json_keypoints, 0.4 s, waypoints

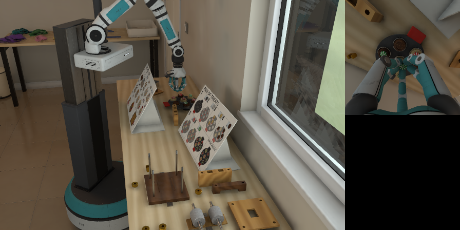R 461 247 972, 0 1 -100, -29 96 1, 18, tips 0 -14 146, 15 -5 144, 12 15 146, -11 14 146, -15 -5 144. Base. Camera 1263 -1501 1773, -39 80 -46, 90 43 0
{"arm": {"points": [460.8, 245.7, 1092.2, 466.3, 228.4, 972.0, 455.2, 264.8, 972.3], "thumb": [0.0, -13.6, 146.3], "index": [15.4, -5.2, 143.8], "middle": [11.5, 15.2, 145.9], "ring": [-11.3, 14.5, 146.0], "little": [-15.0, -5.1, 143.6]}, "base": [0.0, 0.0, 0.000]}

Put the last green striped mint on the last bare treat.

{"arm": {"points": [461.6, 220.3, 1075.5, 465.0, 209.1, 955.5, 458.2, 231.5, 955.5], "thumb": [0.0, -8.0, 143.5], "index": [13.4, -6.1, 142.8], "middle": [7.7, 12.1, 143.8], "ring": [-6.7, 10.0, 142.9], "little": [-13.3, -5.4, 143.3]}, "base": [0.0, -0.1, 0.000]}
